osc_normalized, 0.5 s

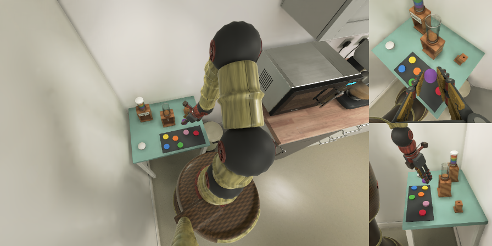R 458 -88 206, 37 20 -91, 48 -88 0, 37. Camera 32 158 1082, 41 -23 -88, -49 -87 0

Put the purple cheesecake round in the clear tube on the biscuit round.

[0.560, 0.232, 0.341, -0.008, 0.007, 0.047, 0.46]
